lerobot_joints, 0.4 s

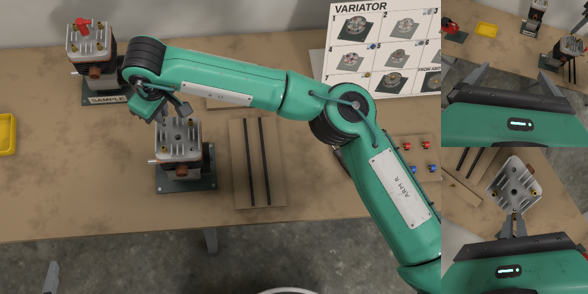R joints 102 8 -87 55 -82 100 -156, 720 -22 275, -1 1 -100, -41 91 1, 9. L joints 50 58 -6 124 -105 95 20, 546 352 362, 72 -29 -64, -38 -93 -1, 110. Torso joints 559. Base. Camera 305 87 1113, 31 -20 -93, -55 -83 -1
{"right_j1.pos": 102.2, "right_j2.pos": 7.7, "right_j3.pos": -87.1, "right_j4.pos": 55.0, "right_j5.pos": -82.0, "right_j6.pos": 100.3, "right_j7.pos": -155.8, "right_grip.pos": 8, "left_j1.pos": 49.7, "left_j2.pos": 58.4, "left_j3.pos": -5.7, "left_j4.pos": 124.4, "left_j5.pos": -105.0, "left_j6.pos": 94.6, "left_j7.pos": 20.0, "left_grip.pos": 100, "t1.pos": 558.7, "forward.pos": 0.0, "left.pos": 0.0, "turn_left.pos": 0.0}

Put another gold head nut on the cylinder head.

{"right_j1.pos": 101.6, "right_j2.pos": 8.0, "right_j3.pos": -87.5, "right_j4.pos": 55.9, "right_j5.pos": -82.6, "right_j6.pos": 99.5, "right_j7.pos": -155.3, "right_grip.pos": 0, "left_j1.pos": 49.7, "left_j2.pos": 58.4, "left_j3.pos": -5.7, "left_j4.pos": 124.4, "left_j5.pos": -105.0, "left_j6.pos": 94.6, "left_j7.pos": 20.1, "left_grip.pos": 100, "t1.pos": 558.7, "forward.pos": 0.0, "left.pos": 0.0, "turn_left.pos": 0.0}
